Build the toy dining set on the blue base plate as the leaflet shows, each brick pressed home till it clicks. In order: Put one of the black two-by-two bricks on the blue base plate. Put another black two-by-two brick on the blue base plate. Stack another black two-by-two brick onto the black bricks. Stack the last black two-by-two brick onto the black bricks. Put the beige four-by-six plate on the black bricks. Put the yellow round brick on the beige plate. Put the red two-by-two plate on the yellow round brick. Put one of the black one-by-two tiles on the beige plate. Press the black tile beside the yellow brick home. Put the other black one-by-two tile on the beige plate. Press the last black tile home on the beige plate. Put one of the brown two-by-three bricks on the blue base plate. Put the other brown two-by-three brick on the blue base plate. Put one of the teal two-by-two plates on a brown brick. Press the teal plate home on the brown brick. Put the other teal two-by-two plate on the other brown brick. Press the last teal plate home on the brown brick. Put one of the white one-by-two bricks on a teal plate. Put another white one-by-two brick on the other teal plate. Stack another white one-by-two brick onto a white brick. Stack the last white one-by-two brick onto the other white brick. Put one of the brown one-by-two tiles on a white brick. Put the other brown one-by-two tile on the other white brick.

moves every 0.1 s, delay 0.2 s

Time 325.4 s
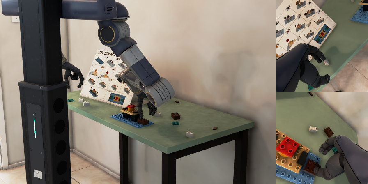C514 R511645740501600500581499559043t515518624i523575625m506576625r490541565l478540558e519598651 L413628809500600500407500464041t515482624i524425626m507425626r490460566l479461560e388618740

R541499525500514500500e497509530
R541501525501513500500e506502532
R541503525501513499500e512497532
R536506523501512499500e513494529
R529508518501509499500
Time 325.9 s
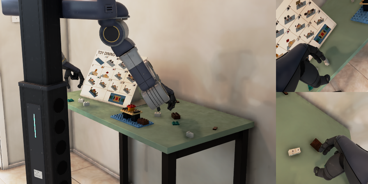C514 R533643754499600499593501537043t515518624i523576625m506576625r490541567l479540560e516605667 L413628809500600500407500464041t515482624i524425626m507425626r490460566l479461560e388618740

R517509510501505499500
R506510503501502499500
R501506500
hold
hold
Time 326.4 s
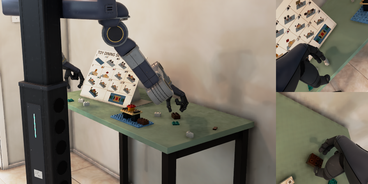C514 R546648762500600500597501523043t515518624i523576625m506576625r490541567l479540560e520603677 L413628809500600500407500464041t515482624i524425626m507425626r490460566l479461560e388618740

R499504500
R499507499
R499509499
R500510499t500502500i500498500m500497500
R499507499t501508499i500496500m500496499r500500499l500500499
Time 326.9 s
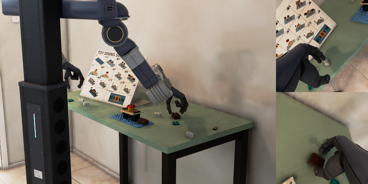C514 R546651763500600500597500523043t515518624i523576625m506576625r490541567l479540560e519604677 L413628809500600500407500464041t515482624i524425626m507425626r490460566l479461560e388618740

R499504500t500502500i500498500m500498500l500499500
Rt501509499i500496500m500495499l500500499
Rt500498501i500501500m500501500l500500501
R500499499t500501501i500497500m500497500
Rt499502501i500495500m500496501
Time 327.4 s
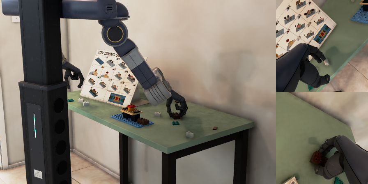C514 R546654763500600500597500523034t515523624i523572625m506572625r490541566l479539559e518604677 L413628809500600500407500464041t515482624i524425626m507425626r490460566l479461560e388618740

Rt500504500i500495500
Rt500502500i500495500m500495500
Rt501508498i500497499m500497498l500500499
Rt502522493i499491497m500491496r500500498l500500497
Rt503534487i498486495m499486494r500500497l501500497
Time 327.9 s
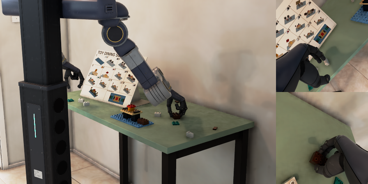C514 R546654763500600500597500523029t515524625i523568626m506568626r490541566l478539560e518604677 L413628809500600500407500464041t515482624i524425626m507425626r490460566l479461560e388618740

Rt503535486i498483495m499484493r500500497
Rm499483493r500500497l501501498
Rr500500497l501500498
Ri498482494l500500498
Rr500500497l500500498
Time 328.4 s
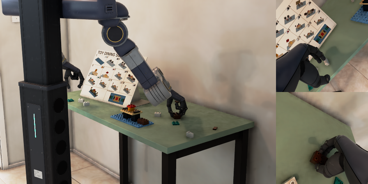C514 R546654763500600500597500523026t515527624i523568625m506568625r490541562l479540556e518604677 L413628809500600500407500464041t515482624i524425626m507425626r490460566l479461560e388618740

hold
R499498499r500501497l500501498
R498492501
R496487506
R489488519500498500500r499501499l500501498e510492520
R481491532500495500500e511490531
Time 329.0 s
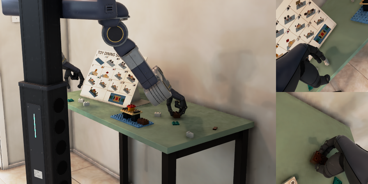C514 R546652763500600500597500523026t515527624i523568625m506568625r490541557l479541553e518604677 L413628809500600500407500464041t515482624i524425626m507425626r490460566l479461560e388618740

R474493538500494500500e506491537
R468494538500493500500r500501499e501491537
R463495535500492500500e497492534
R459497530501492500500e493494531
R456498522501491500500e491497525
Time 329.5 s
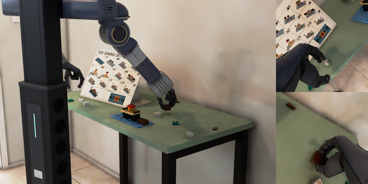C514 R533648782500600500594500533026t515527624i523568625m506568625r490542556l478542551e522600693 L414628810500600500407500464041t515482624i524425626m507425626r490460566l479461560e388618740

R453498514500490500500e490500519
R450499505500490500500e489503512
R449500496501490500500e489505505
R451500486501491500500e490508498
R454500479500491500500e491510493
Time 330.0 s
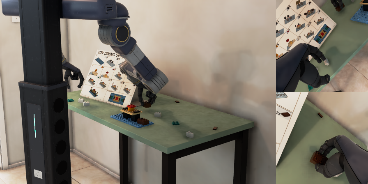C514 R507647791500600500587500550025t515527624i523568625m506568625r490543556l478542551e517599705 L413628809500600500407500464041t515482624i524425626m507425626r490460566l479461560e388618740

R458501472500492500500e491511489
R461502469500493501500e491511485
R467503469500494501500e492511485
R475504472500496500500e494509486
R485506481500498500500
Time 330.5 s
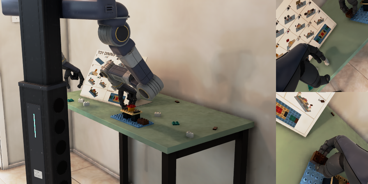C514 R482648778500600501578500563025t515527624i523568625m506568625r490543556l478542551e512604701 L413628809500600500407500464041t515482624i524425626m507425626r490460566l479461560e388618740

R492506490
R497504495499499500500
hold
R500500499
hold
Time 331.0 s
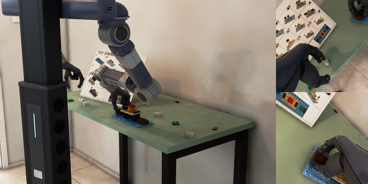C514 R476651771501600500576500565025t515527624i523568625m506568625r490543556l478542551e509607696 L413628809500600500407500464041t515482624i524425626m507425626r490460566l479461560e388618740

hold
R500500499501501500500
R500501499502501501500
R500502499
R500503499501500500500
R500505499
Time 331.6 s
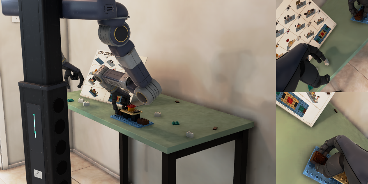C514 R476651771500600502576499565025t515527624i523568625m506568625r490543556l478542551e509608695 L413628809500600500407500464041t515482624i524425626m507425626r490460566l479461560e388618740

R500506499
R500508499
R500511499
hold
hold
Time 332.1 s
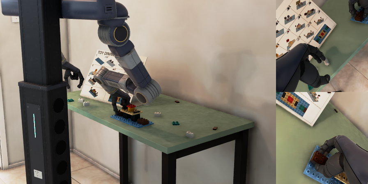C514 R476653771500600503576498565025t515527624i523567625m505567625r490543556l478542551e509608694 L413628809500600500407500464041t515482624i524425626m507425626r490460566l479461560e388618740

R500504499
R500500499
hold
R500500498
hold
hold
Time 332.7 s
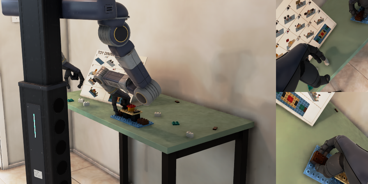C514 R476653771500600502576499565025t515527624i523567625m505567625r490543556l478542551e509608694 L413628810500600500407500464041t515482624i524425626m507425626r490460566l479461560e388618740

hold
Lt500503501i499495501m499504498
Lt500512502i497485502m498518487
Lt500522500i495478500m499530467
Lt501525498i495477497m500524458
Lt501519497i495484496m501511465
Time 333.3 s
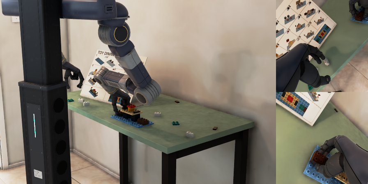C514 R476653771500600502576499565025t515527624i523568625m505567625r490543556l478542551e509608694 L413628809500600500407500464048t514489626i522415628m505438617r490460566l479461560e388618740

Lm501503485
Li498497499m501501494
Li499499500m500500497
hold
hold
